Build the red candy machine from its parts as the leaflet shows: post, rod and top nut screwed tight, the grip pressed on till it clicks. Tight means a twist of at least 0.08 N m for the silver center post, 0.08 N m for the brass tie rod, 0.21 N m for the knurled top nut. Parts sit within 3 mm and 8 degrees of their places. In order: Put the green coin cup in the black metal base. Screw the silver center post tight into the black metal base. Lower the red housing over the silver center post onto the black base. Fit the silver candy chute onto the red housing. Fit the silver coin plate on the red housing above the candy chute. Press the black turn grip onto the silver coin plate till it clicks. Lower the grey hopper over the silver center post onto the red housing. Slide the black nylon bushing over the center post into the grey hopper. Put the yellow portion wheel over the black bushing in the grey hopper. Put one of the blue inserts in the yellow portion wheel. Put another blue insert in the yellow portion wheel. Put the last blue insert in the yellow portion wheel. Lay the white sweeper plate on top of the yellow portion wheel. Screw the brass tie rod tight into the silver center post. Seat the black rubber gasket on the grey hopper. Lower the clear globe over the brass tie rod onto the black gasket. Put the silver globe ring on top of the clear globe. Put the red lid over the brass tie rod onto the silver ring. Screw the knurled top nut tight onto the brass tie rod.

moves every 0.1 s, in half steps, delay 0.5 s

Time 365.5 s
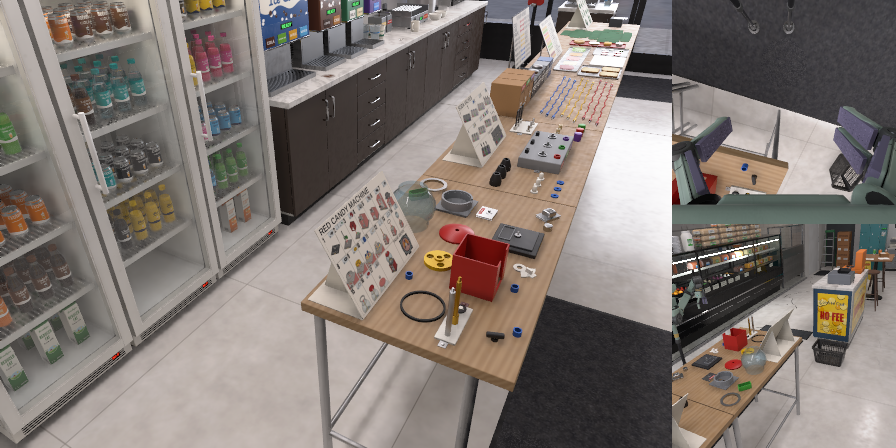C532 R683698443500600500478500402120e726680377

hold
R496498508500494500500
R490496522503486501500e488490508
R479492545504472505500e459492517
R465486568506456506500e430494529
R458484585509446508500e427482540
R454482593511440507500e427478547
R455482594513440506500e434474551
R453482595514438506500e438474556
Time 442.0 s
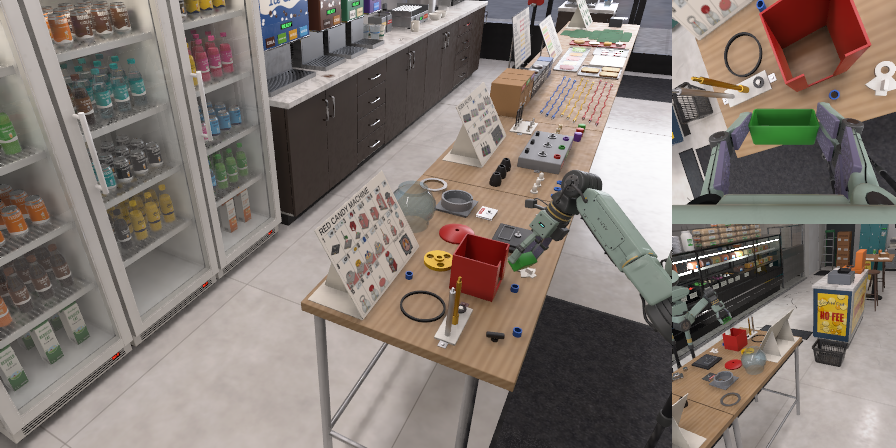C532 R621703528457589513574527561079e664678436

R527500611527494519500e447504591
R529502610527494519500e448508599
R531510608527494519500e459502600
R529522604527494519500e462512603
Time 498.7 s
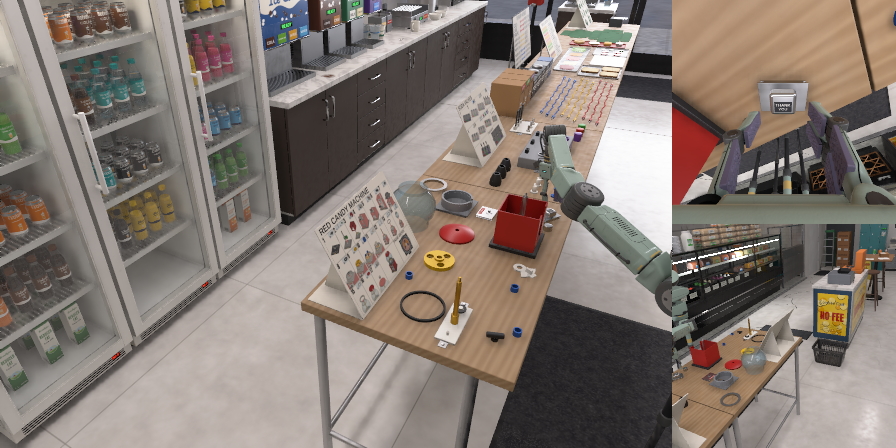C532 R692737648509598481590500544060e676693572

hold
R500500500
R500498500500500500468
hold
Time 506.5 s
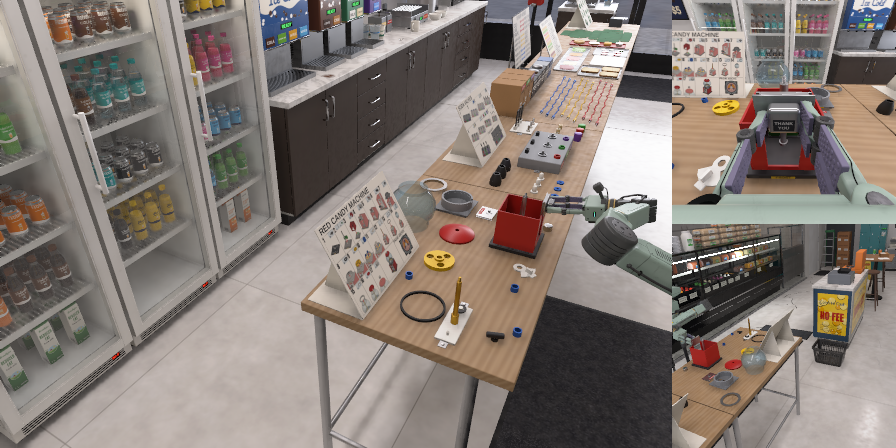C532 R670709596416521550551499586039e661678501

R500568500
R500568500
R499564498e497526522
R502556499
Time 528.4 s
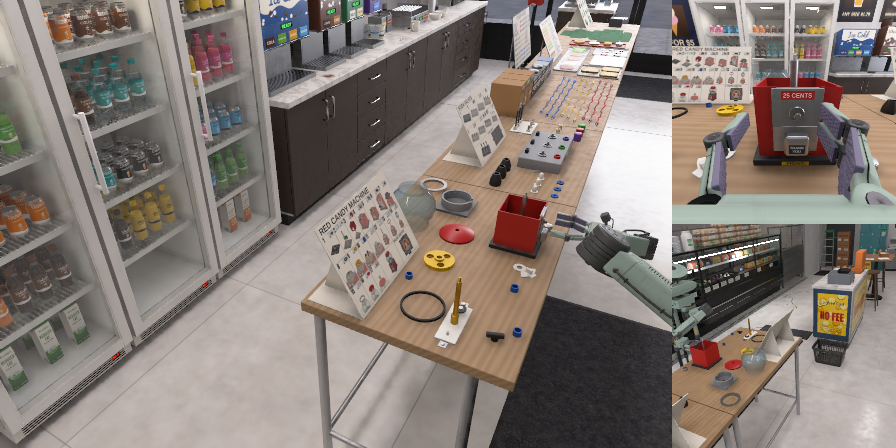C532 R670723584414500552552500586078e658685501

R427508412478494440500
R427506412478492438500
R428506414478490440500
R430506413477488440500
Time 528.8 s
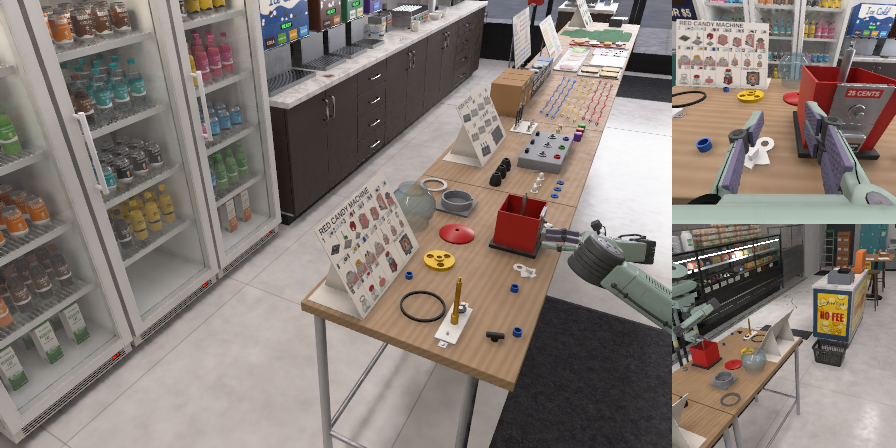C532 R654725563418530549549493587038e643681478

R429508410474488439500
R429506410474488439500
R431506411473488442500
R431506409471486442500e504500454
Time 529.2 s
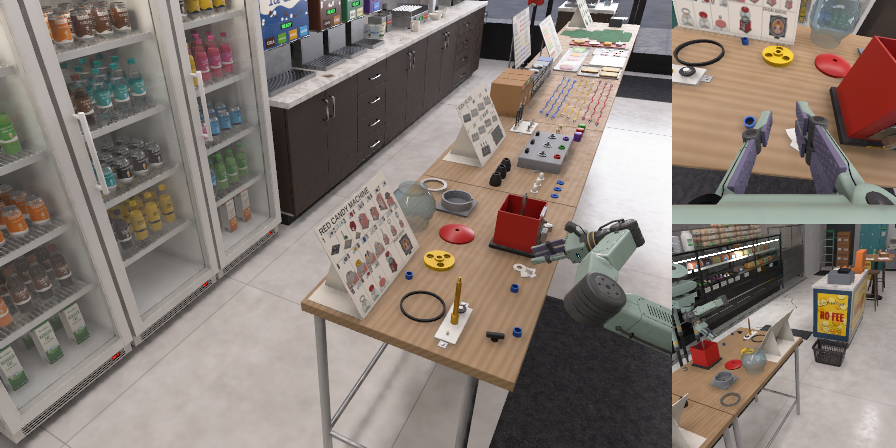C532 R640726545438569537540488591029e632687448

R431506411470486447500e512472467
R429502411476488457500e515468468
R429502411481492468500e510488467
R430502413489494485500
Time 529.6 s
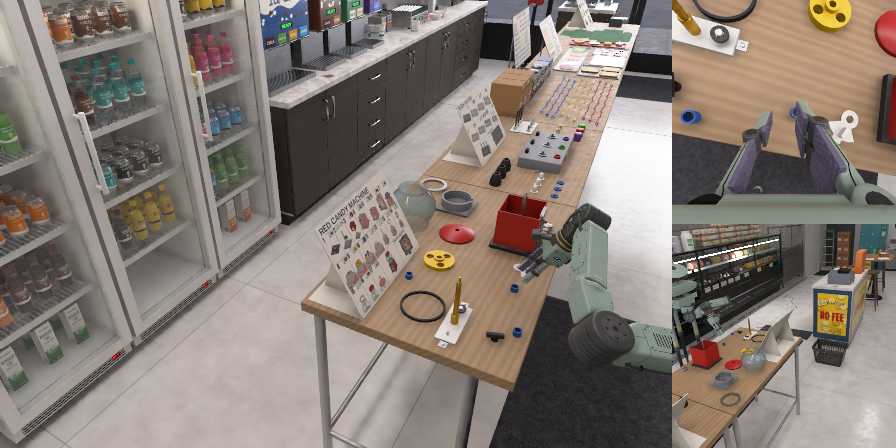C532 R625727526472594517527490596029e629695431

R431504417e513496450
R438510425498500501500e518484450
R452518442e514492460
R469520464500500500500
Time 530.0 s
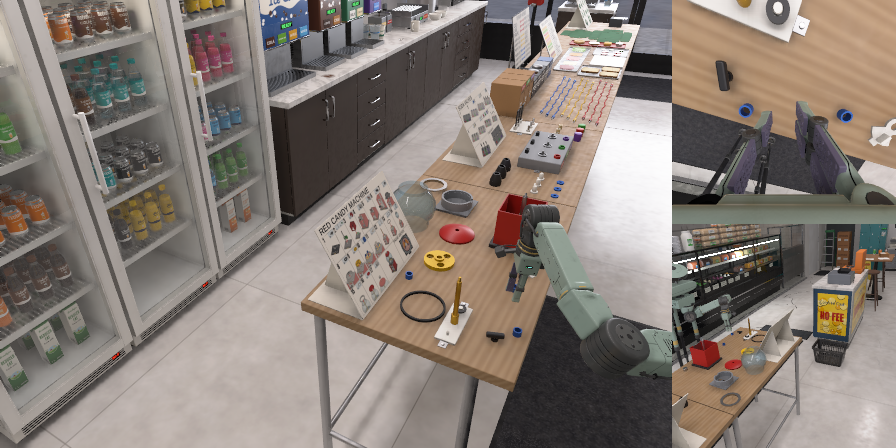C532 R611728507499600501518499598029e632691423

R484518484
R497510497
R500504500
hold
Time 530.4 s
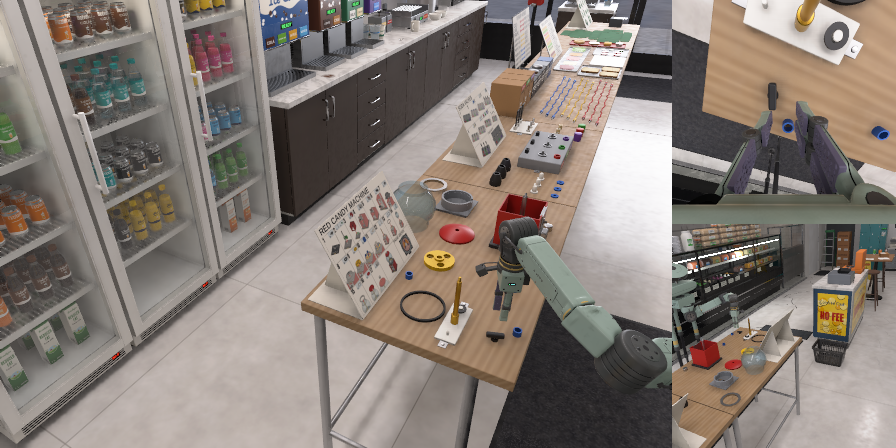C532 R599731493500600500518500598029e635690413

hold
hold
R501508502
R501518502500502500500
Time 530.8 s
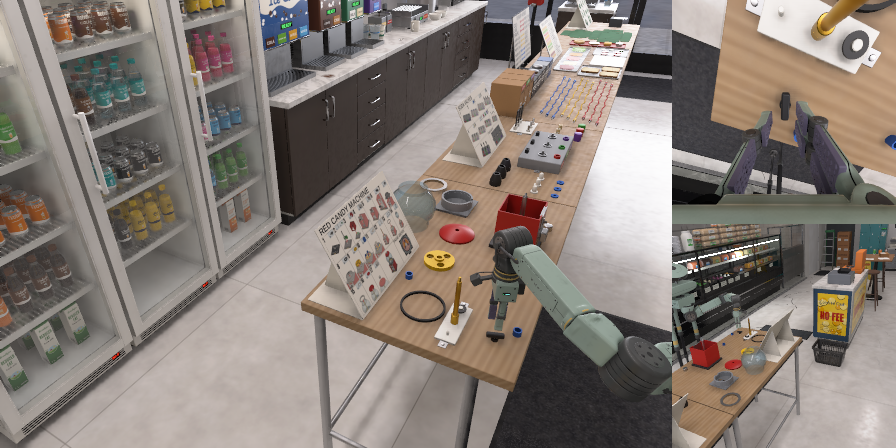C532 R598732492500600500518500598029e635691412

R501532502500504500500
R503544501500506500500
R503544501
R500538500
R500524500
R500514500
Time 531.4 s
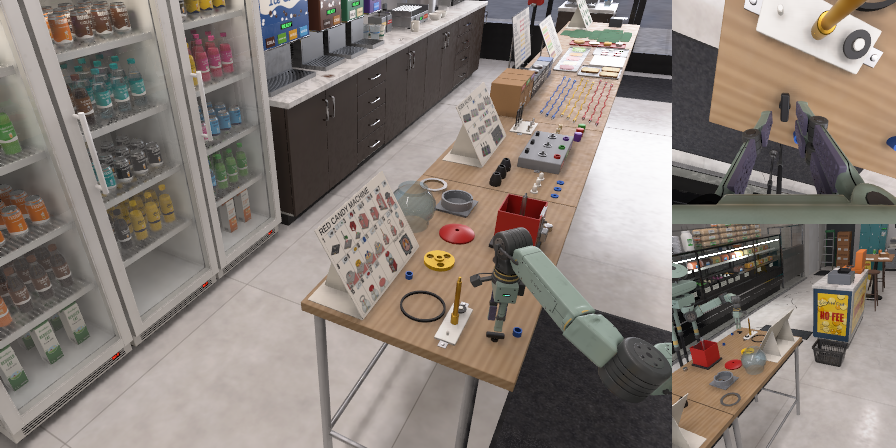C532 R599736493500600500519500598029e634693411

hold
hold
R500500500500500500470
hold
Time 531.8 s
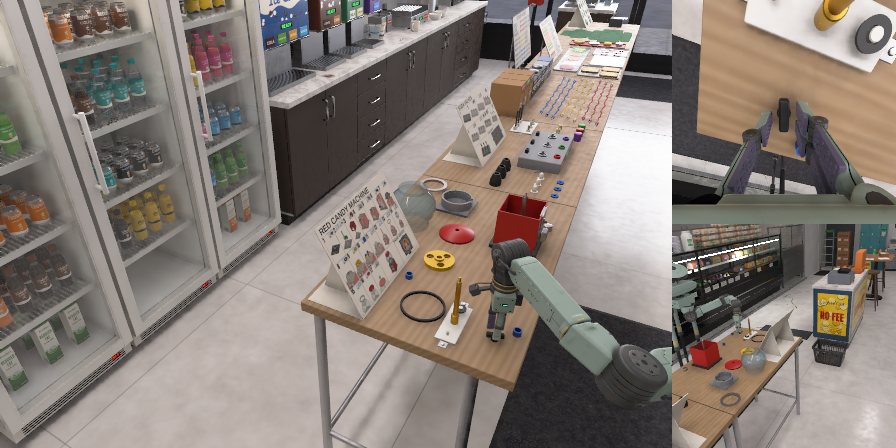C532 R599744493500600500521500598029e634697410

hold
hold
hold
hold
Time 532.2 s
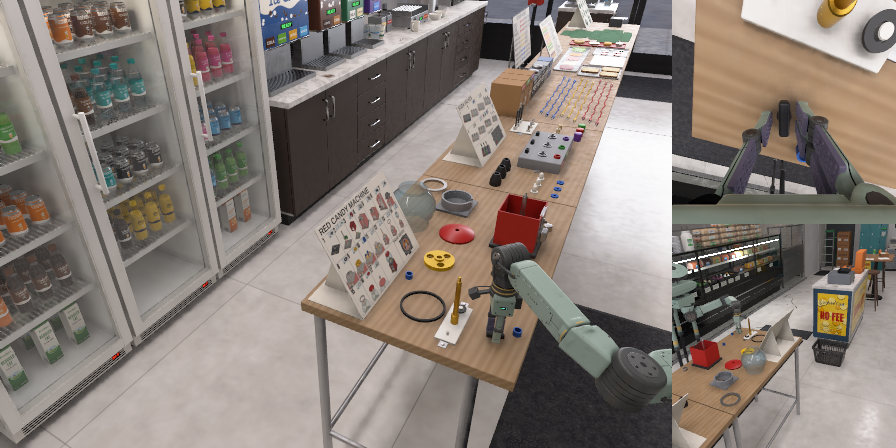C532 R599745493500600500521500598029e633697410

hold
hold
hold
hold
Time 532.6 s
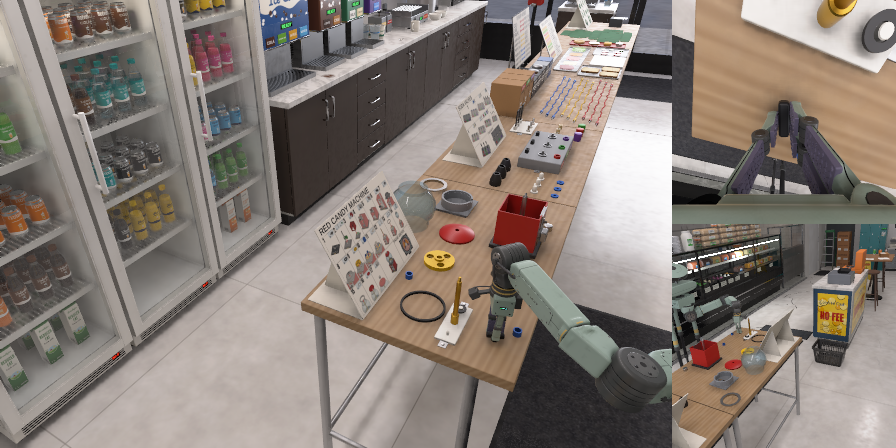C532 R599745493500600500521500598013e633697410

R500492500
R503482503501502502500
R511474515502508508500
R524472530504516513500
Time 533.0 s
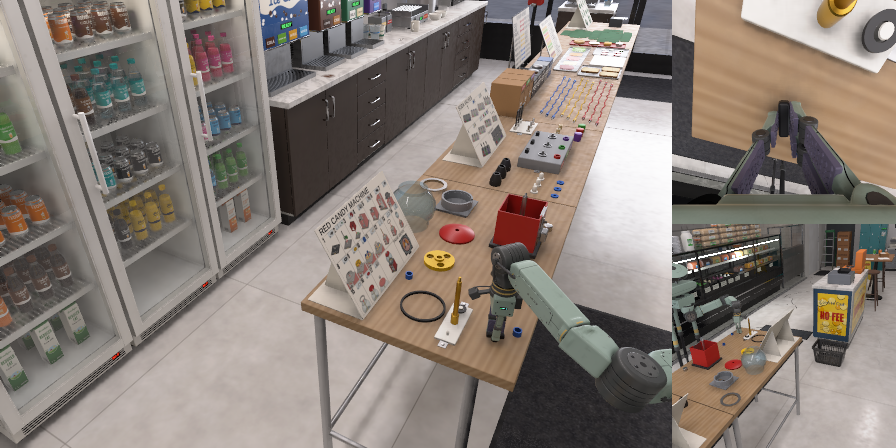C532 R599745493500600500521500598013e633697410

R544474553509530522500
R561482571512540530500
R566488580512544536500
R570488587510546539500
R572488586508546539500e495484535
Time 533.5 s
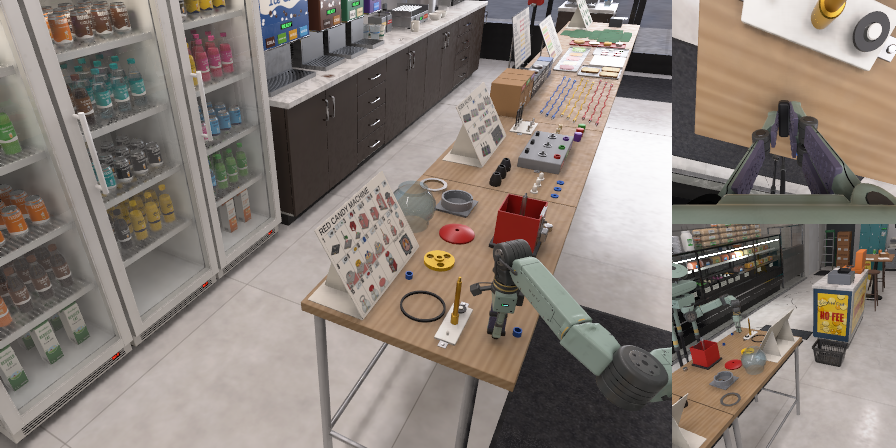C532 R600741495497600501524499597013e634694411

R572488586505546542500e494480546
R572488586504544545500e494476561
R572488586500542546500e486496580
R572490586496540547500e488496594
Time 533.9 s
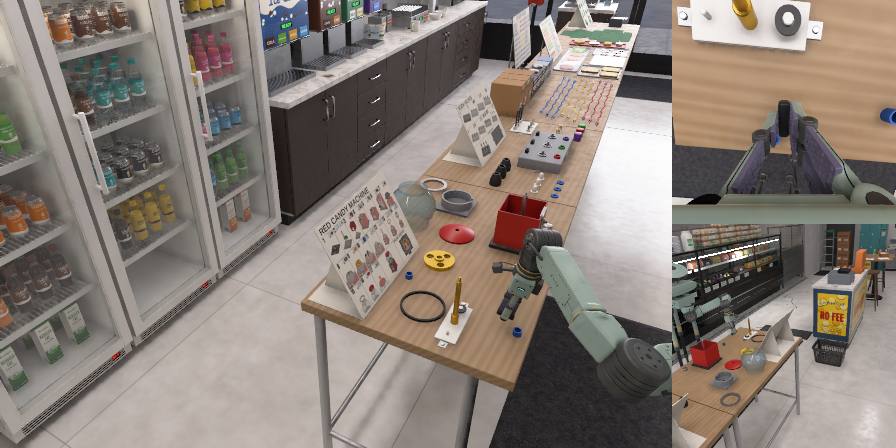C532 R612737510476596512551502586013e634690414

R572490586495538548500e493498609
R571486584493534549500e504488616
R574486585491532551500e510498629
R571488584488530554500e526486632
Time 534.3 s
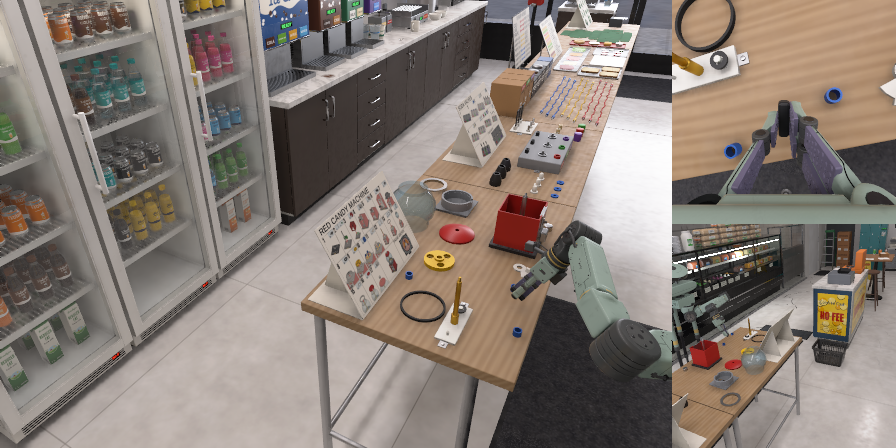C532 R629734530451582528574523563013e632687427

R571488584486528553500
R571486582486524553500
R571486582484520556500
R571488584482518556500
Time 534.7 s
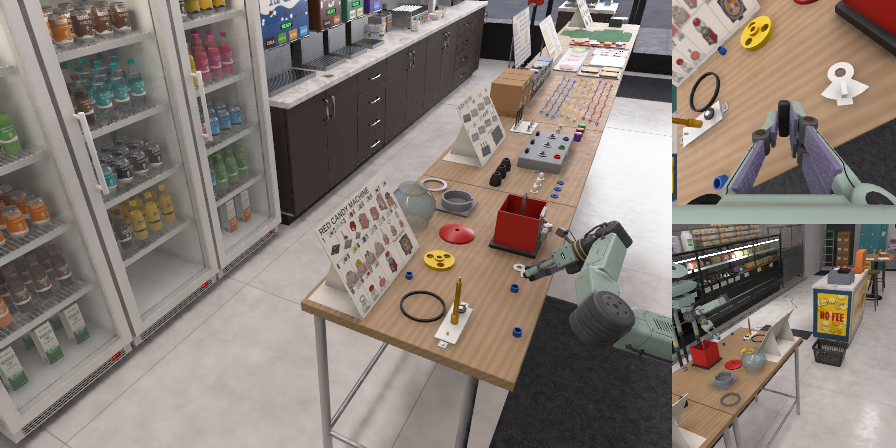C532 R644732548433563538574553542013e632686452

R573488582482516554500
R573486582481512557500
R565486578482508554500
R550490570483506545500
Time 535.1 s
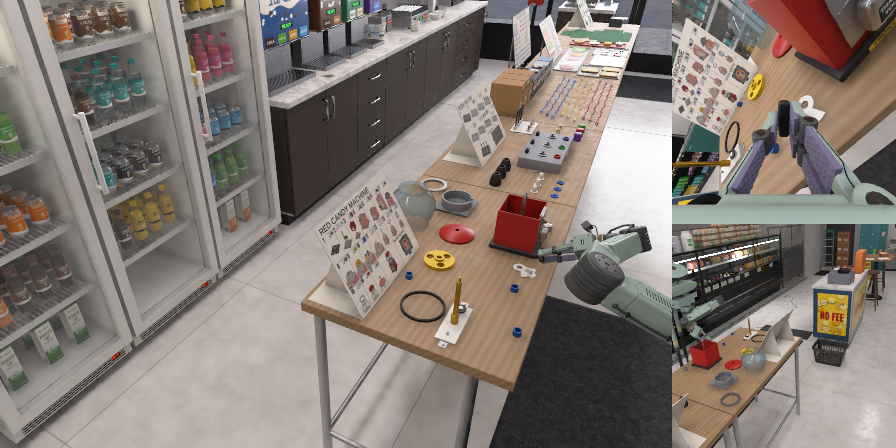C532 R659729566420538546552583522013e645678480

R529494556488504533500
R505496534493502517500
R491500518
R489502506
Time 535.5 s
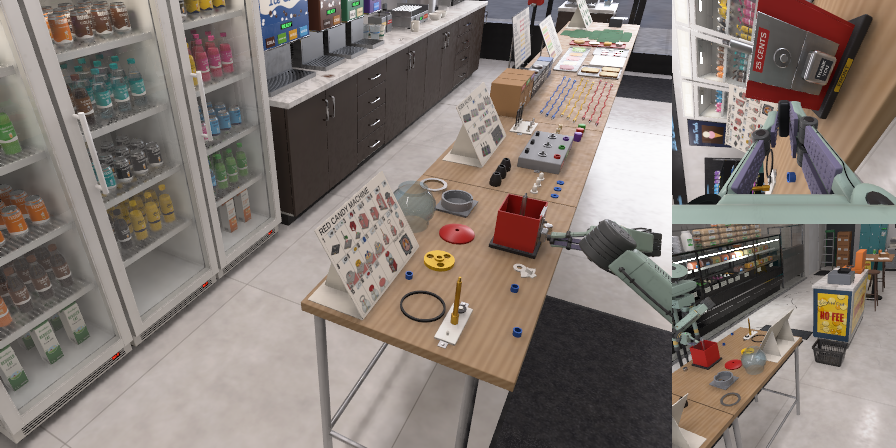C532 R672726581414514549520598508013e665677503

R494502502500500500500
hold
hold
hold
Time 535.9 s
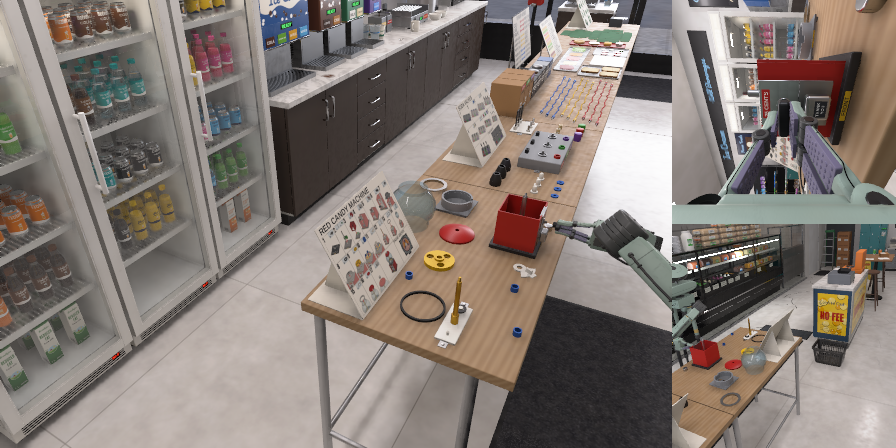C532 R677725592414500551500600500013e672678509

hold
hold
R496500501
R494500502500498500500
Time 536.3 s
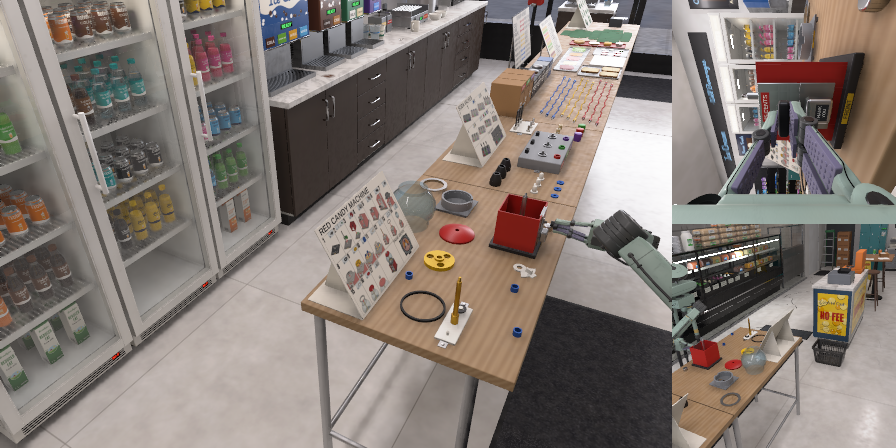C532 R676725592414500551500600500013e672678509

R491500505
R492500507
R490500507
R491500505
R493500504
hold
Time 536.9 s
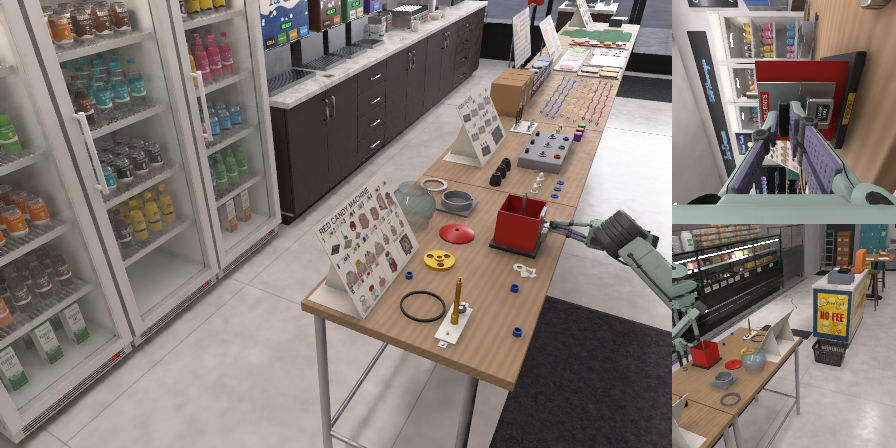C532 R675725593413500550500600500013e672679509

hold
R500500500
hold
hold
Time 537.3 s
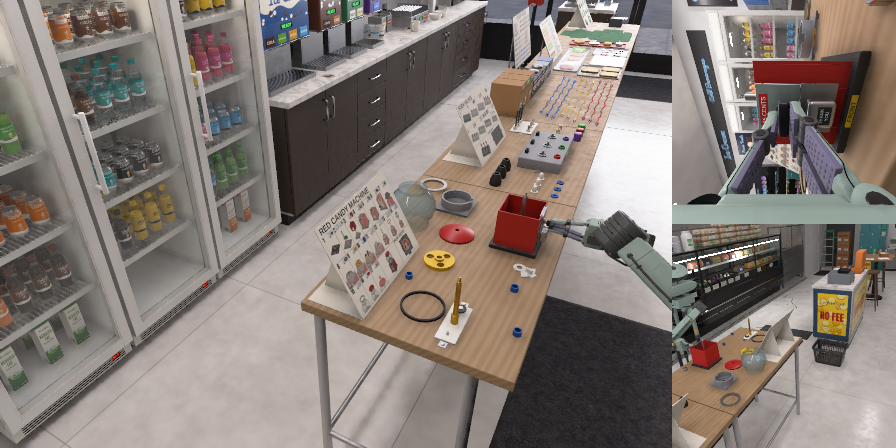C532 R673725594413500550500600500013e671679509

R498500501
R494500502
R491500505
R489500506
R489502506
R489500506
R485500507500498500500
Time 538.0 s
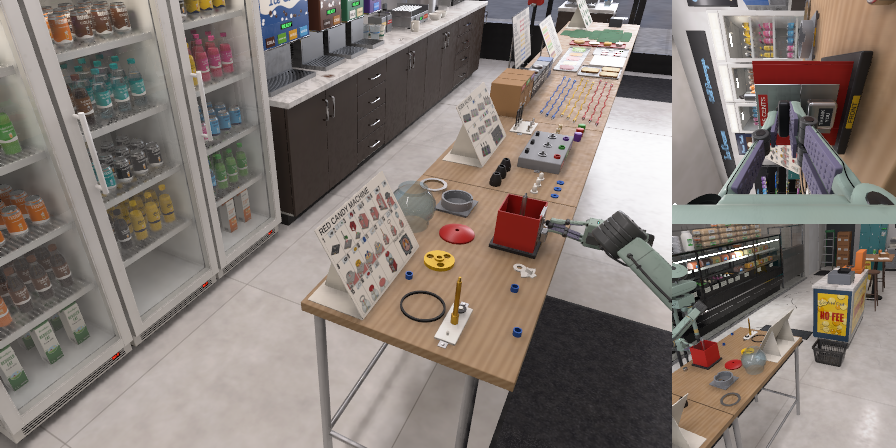C532 R673725594413500550500600500013e671679508

R482500510
R482502510
R482502510
hold
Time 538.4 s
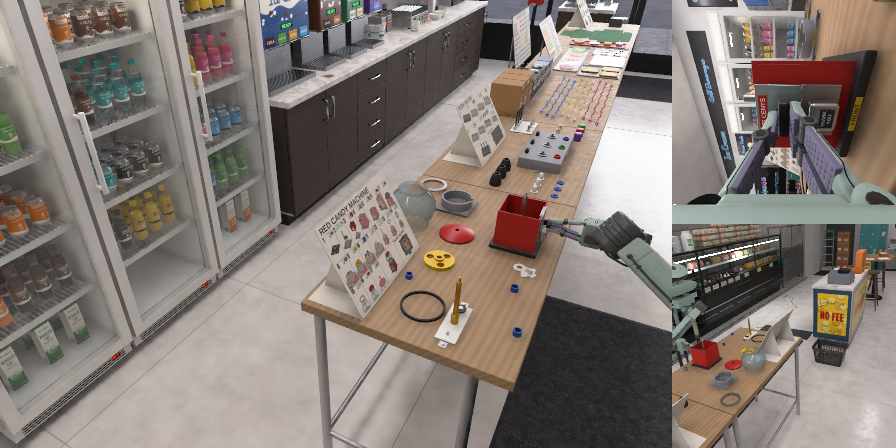C532 R672725595414500550500600500013e671679508

hold
R483502507
R485502507
R490502503
R496502501
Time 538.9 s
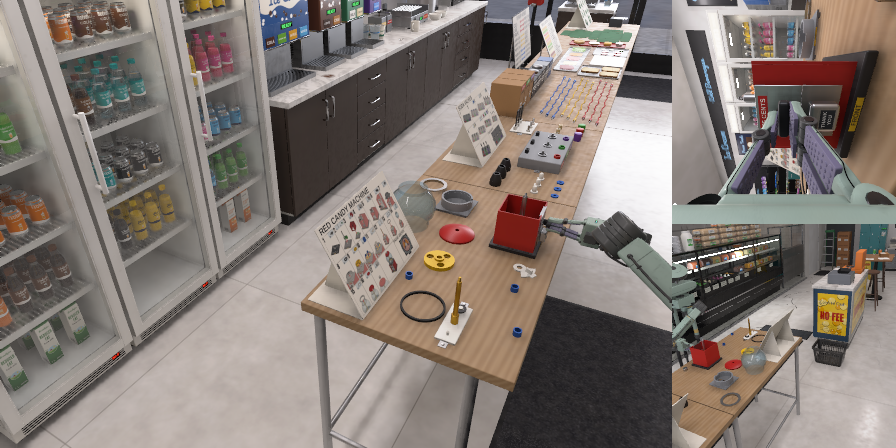C532 R672725595413500550500600500013e671679508

R499502498
R504502494
R506502494
R506502494
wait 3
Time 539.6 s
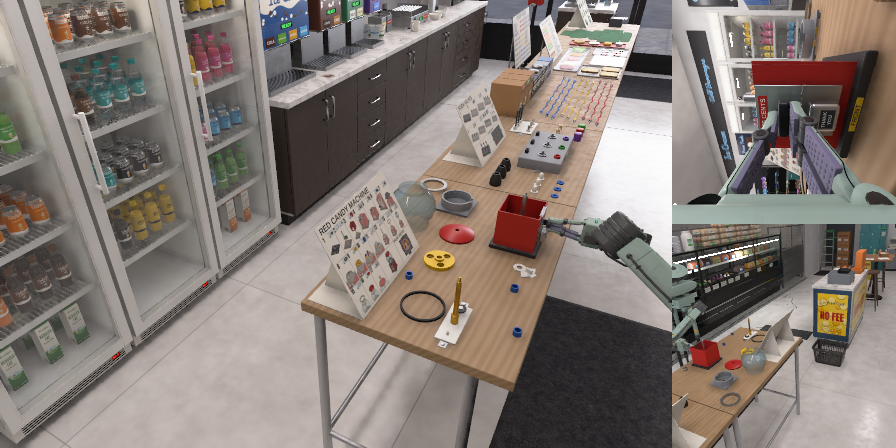C532 R672725595413500550500600500013e671679508

R503502497
hold
R501502497
R499502498
hold
R500502500
hold
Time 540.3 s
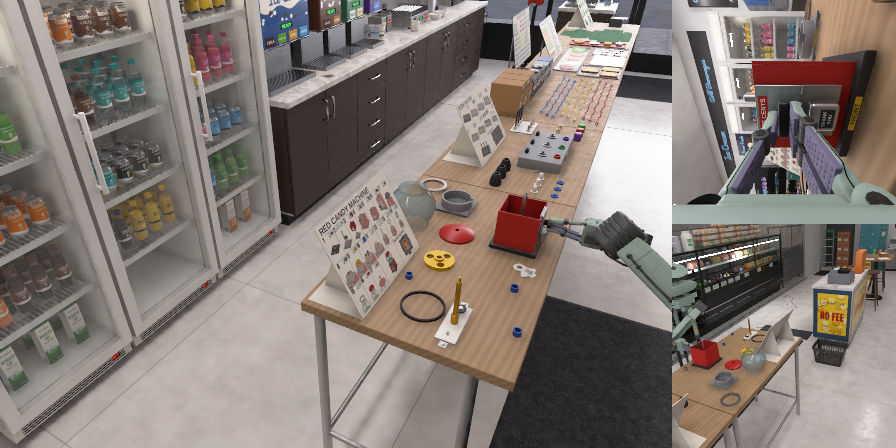C532 R672725595414500550500600500013e671679508

hold
R499502498499500498514
hold
hold
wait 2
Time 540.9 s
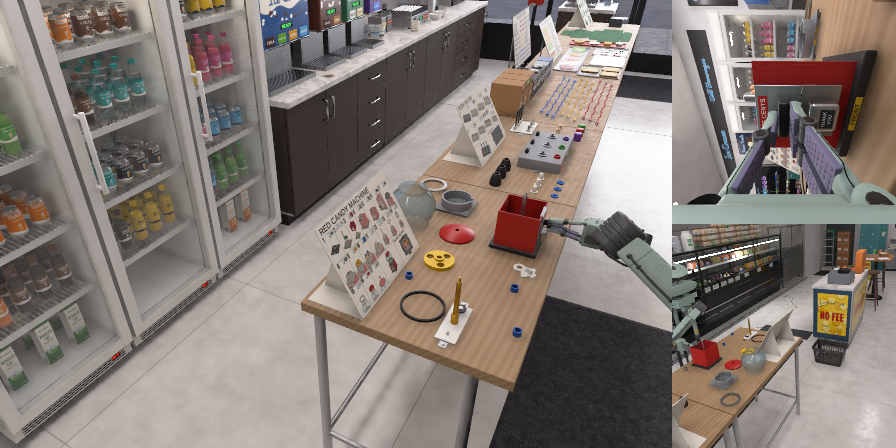C532 R672725595413500550500600500013e671679508

hold
hold
hold
R509500495
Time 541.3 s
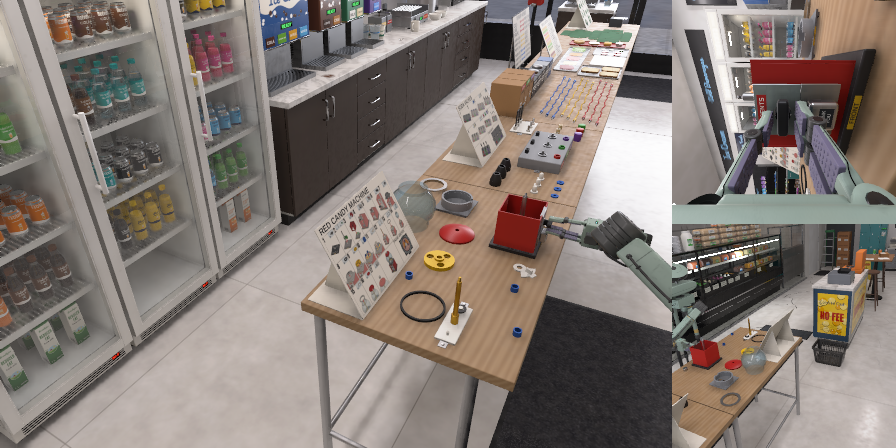C532 R672725594413500550501600500027e671679508

R518500490
R529498478503500495500
R531500465506498486507
R511500455509496470500
R482502451513496456500
R454500448519492448500
R440502446519488443500
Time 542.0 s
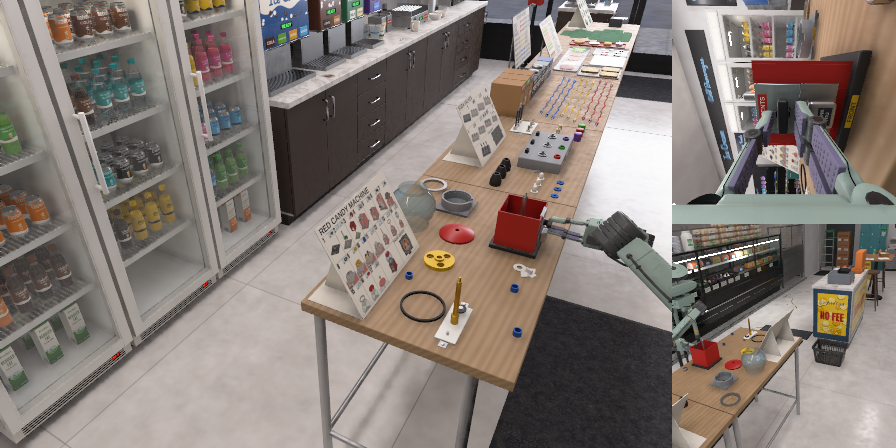C532 R676725592413501550502600501027e671679509

R434502446519484441500
R432500446517482442500
R435500448515478443500
R435500448515476443500
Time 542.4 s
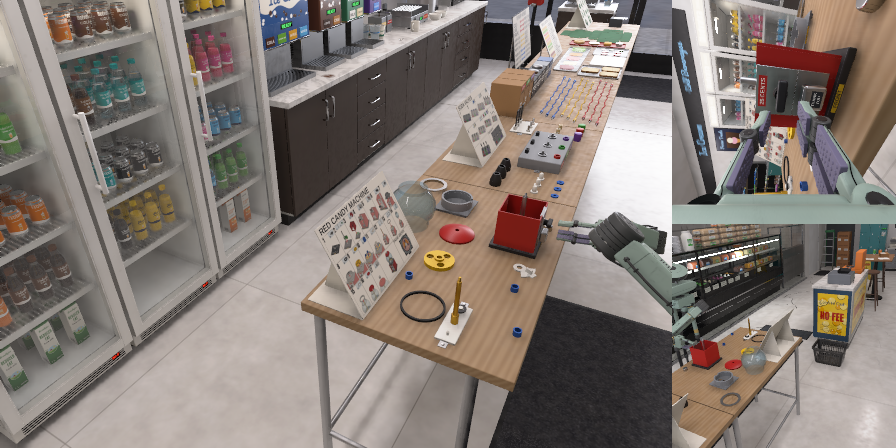C532 R675725584415518549525597508034e661677500

R432500453514472445500
R431500463511470448500
R427500482508466447500
R426498499507464449500
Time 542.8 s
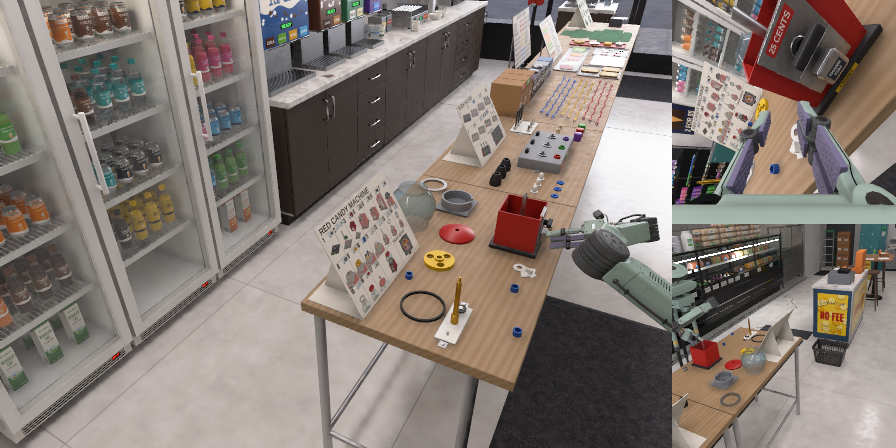C532 R660725571424549543563573527034e644681481

R423496508505460450500
R425496508503460451500
R423500496500458454500
R426502486497458457500e500508506
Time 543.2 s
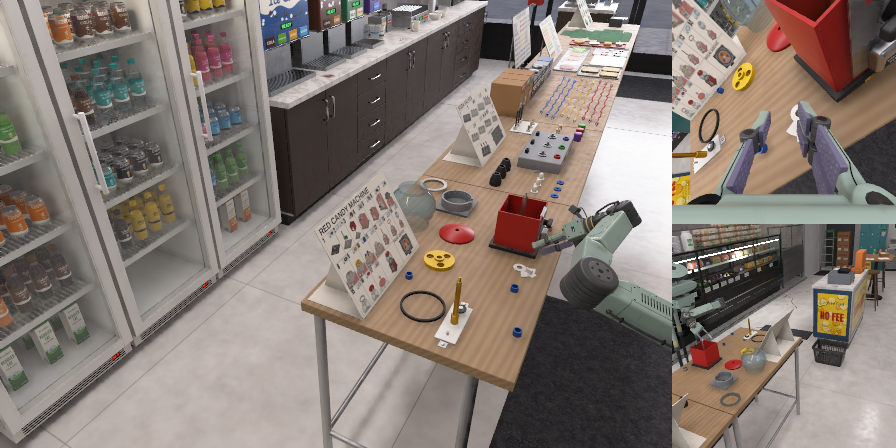C532 R646725563441573534578541548034e634689466

R429500496495456458500e511490520
R432498509492456461500
R440500522489458466500
R447502530488462470500
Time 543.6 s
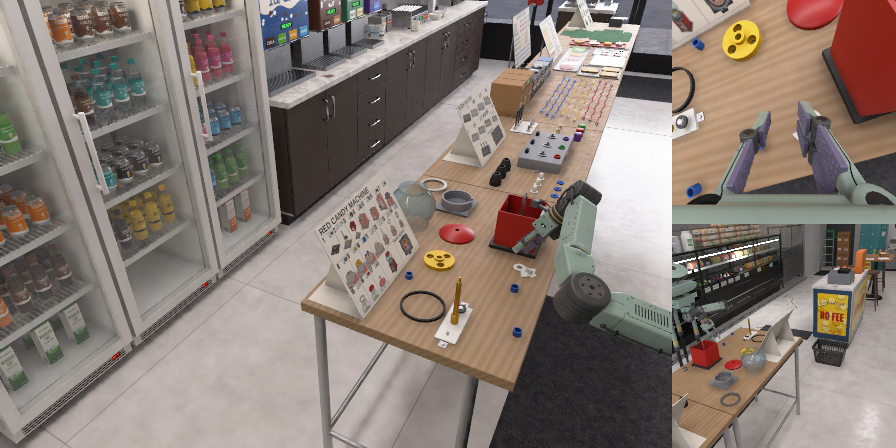C532 R630725563463591521569512571034e633695466

R457500531491470478500
R468500525493478485500
R480500515496486493500
hold
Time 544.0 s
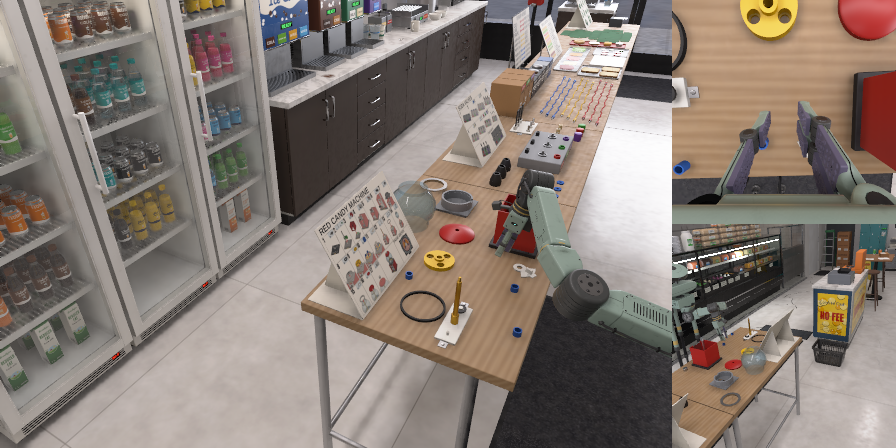C532 R617725564484598509549500587034e636694476

R496500501499498503500
R498500501
hold
hold
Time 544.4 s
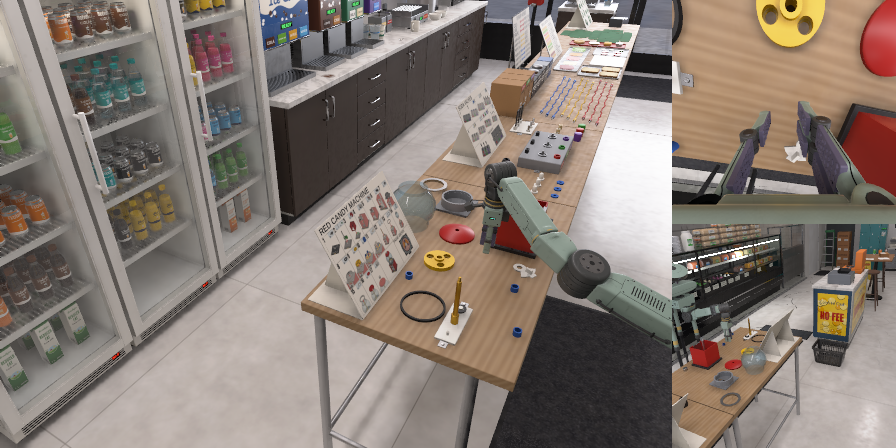C532 R609725569501600500529499596034e647693492

B501498500
B503495500
B506490500
B510485500
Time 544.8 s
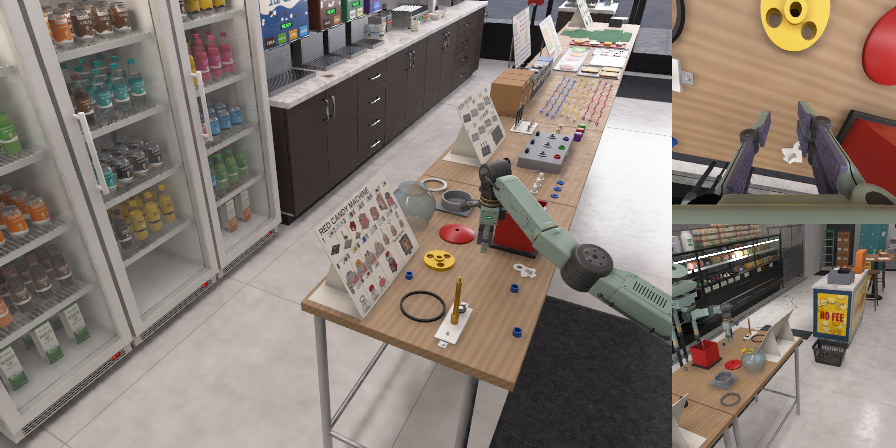C532 R608725569500600500528500596034e647693493

B514479500
B516474500
B519470500
B521467500
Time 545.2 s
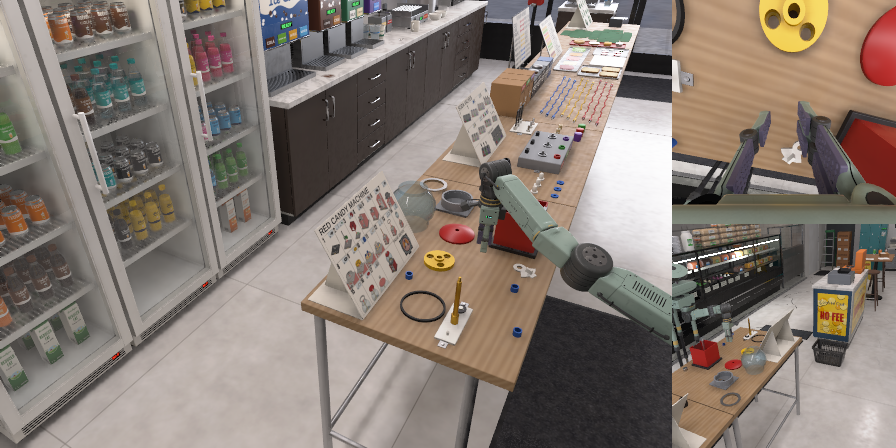C532 R608725571500600500528500596034e647693495

B524463500
B525460500
B527457500
B527456500
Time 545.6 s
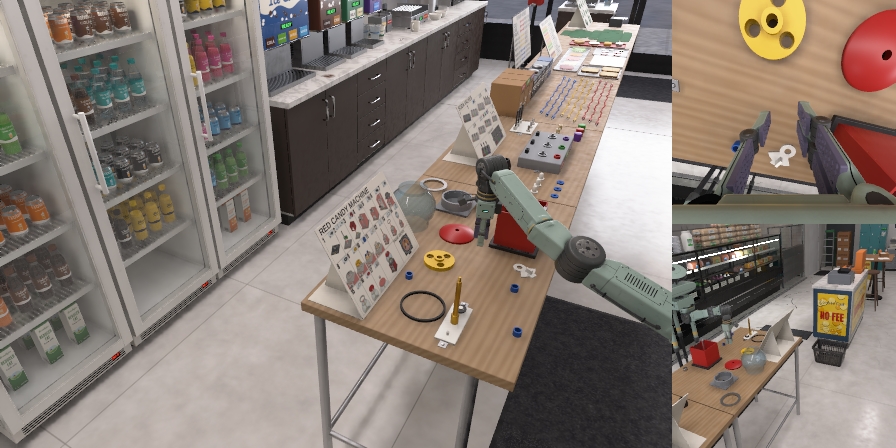C532 R608725584500600500528500596034e647693507

R500500500 B528456500
B528456500
B528456500
B527457500
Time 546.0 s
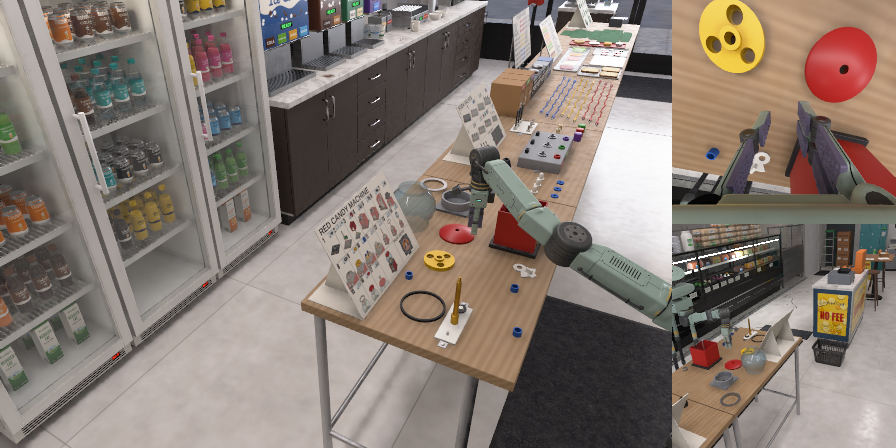C532 R607725603500600500528500596034e646693527

B525460499
B523463500
B522465500
B520469500
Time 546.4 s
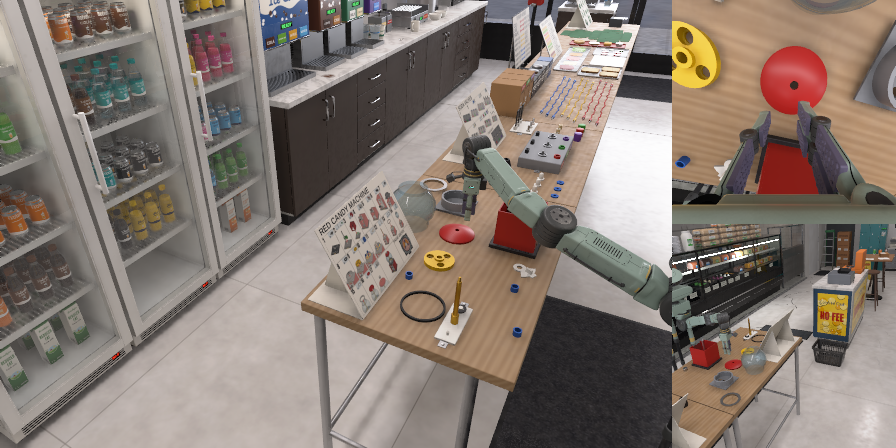C532 R606725622500600500528500596034e645692549

B517473500
B514478500
B511483500
B508488500
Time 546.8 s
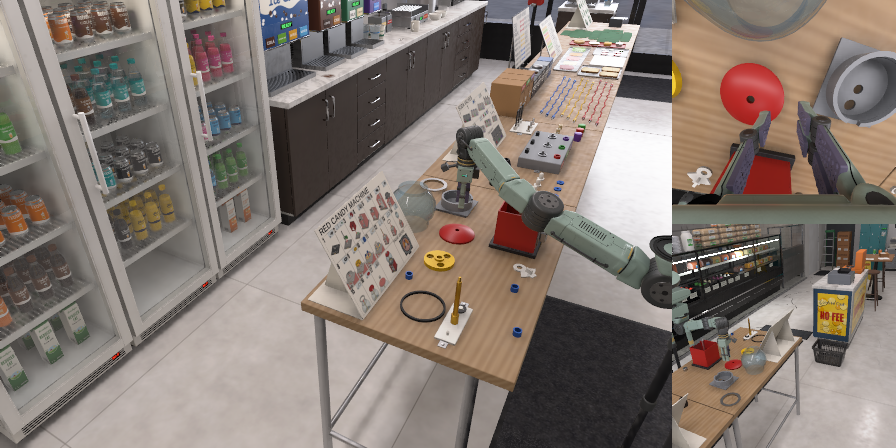C532 R606725642500600500528500596034e645692568

B504493500
hold
hold
hold
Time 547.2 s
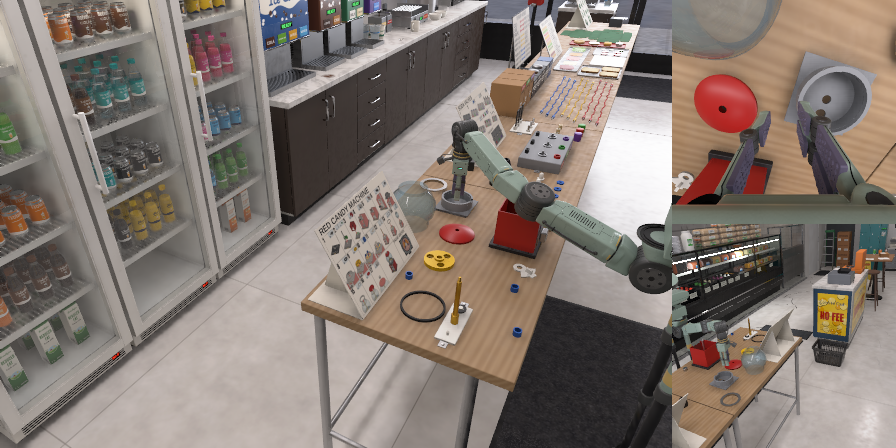C532 R605725655500600500528500596034e644693580

hold
hold
hold
R503502503
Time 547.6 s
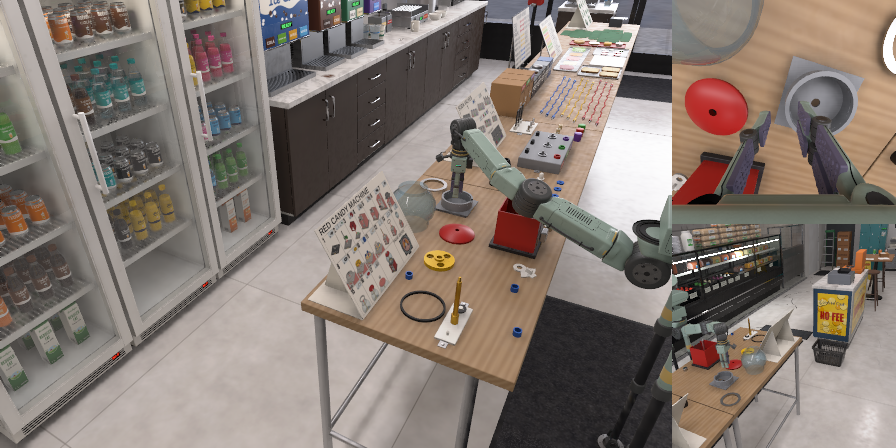C532 R605725658500600500528500596034e644693582

R506506506
R507512508500502500500
R504516507
R503516503
R500512500
